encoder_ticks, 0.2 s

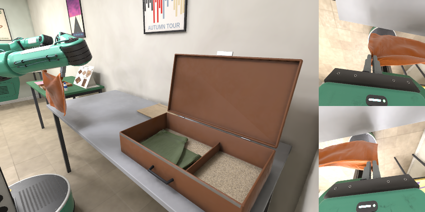R joints 103 52 -83 131 -57 100 83, 353 -198 1166, -26 0 -97, 0 -100 0, 6. L joints 111 56 -91 131 -56 98 78, 353 218 1169, -26 1 -97, 0 -100 -1, 6. Torso joints 688. Base. Camera 27 -1348 1345, 66 66 -35, 70 -71 -1
3224,2643,1108,3538,1398,3190,2988,6,3316,2681,1009,3539,1414,3165,2930,6,688,0,0,2048

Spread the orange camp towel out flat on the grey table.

3179,2655,1087,3571,1389,3163,2999,7,3274,2700,988,3579,1401,3142,2939,7,688,0,0,2048
